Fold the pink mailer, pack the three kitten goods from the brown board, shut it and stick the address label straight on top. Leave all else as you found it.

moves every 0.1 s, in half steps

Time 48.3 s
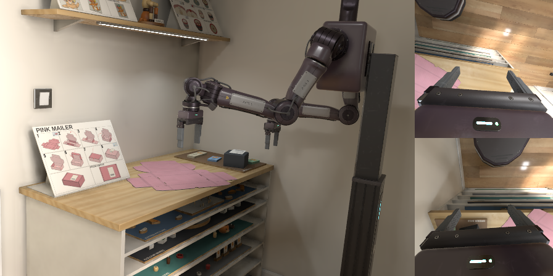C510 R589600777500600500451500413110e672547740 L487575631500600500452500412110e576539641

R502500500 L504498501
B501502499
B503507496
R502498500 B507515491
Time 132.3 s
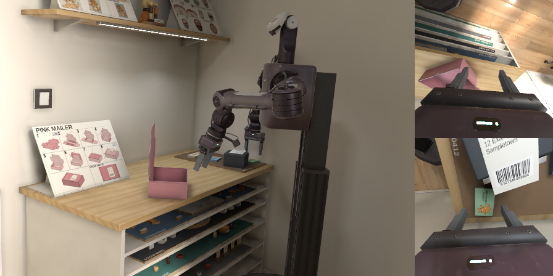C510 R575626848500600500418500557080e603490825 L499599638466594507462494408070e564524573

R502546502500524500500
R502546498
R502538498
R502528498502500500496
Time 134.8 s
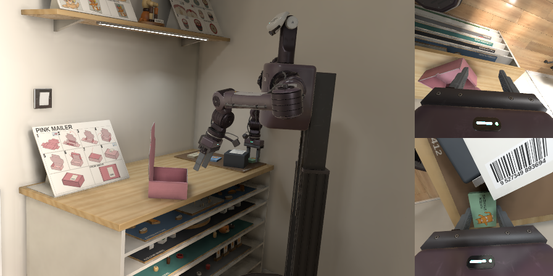C510 R576635848500600500424500565054e600496828 L499598639466594507462493408070e564524573

R522428492e539446467
R518420493e534442462
R509422496e528446463
R502432498e521456468
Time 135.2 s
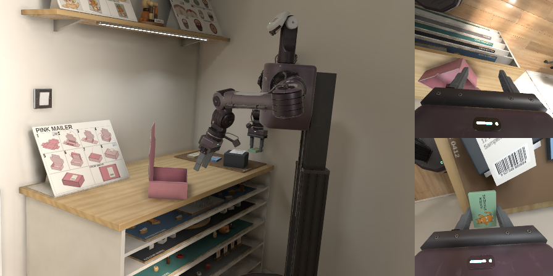C510 R579620847500600500424500565054e608484820 L499598638466594507462493408070e564524573

R498446500
R500470500
R502490500
hold
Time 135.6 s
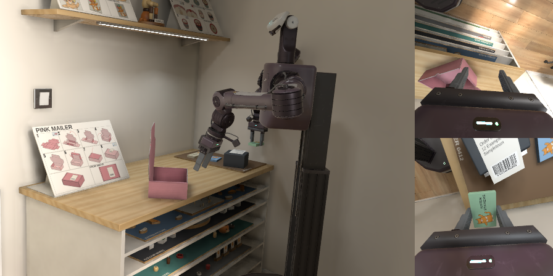C510 R579611847500600500424500565054e609479816 L499599638466594507462494408070e564524573

hold
hold
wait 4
R473498490498512498500
R438496483495526497500
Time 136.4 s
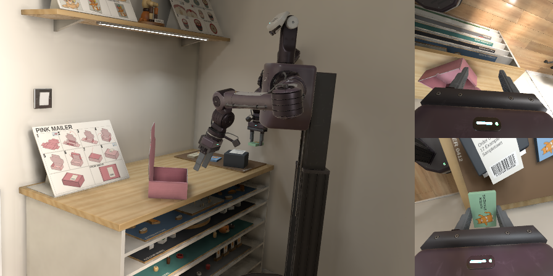C510 R577611847501600499427501568054e609480817 L499598638466594507462494408070e564524573

R408494473491540494500e475534532
R389492465487548491500e465548540
R383494454489552492500e455554542
R387496444491552492500e456556538
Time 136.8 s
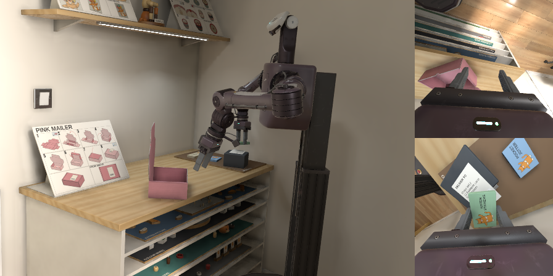C510 R557610841504600491450510586054e601489825 L499599638466594507462494408070e564524573

R393498435499554496500
R397498426506556499500
R403500417510554502500
R408502412512554500500
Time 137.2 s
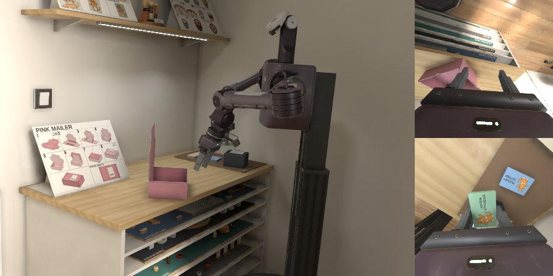C510 R533610826503600490489510599054e592500831 L499598639466594507462493408070e564524573

R413502407510554500500
R420502404508552500500
R425502399508552502500
R429502396505552503500
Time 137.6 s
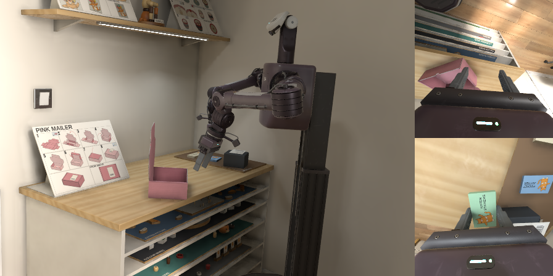C510 R512611803500600498533502594054e574515834 L499598638466594507462494408070e564524573

R435500391503550505500
R437500387499550504500e397562473
R438502383497552505500e392544462
R438502381497552505500e386524450
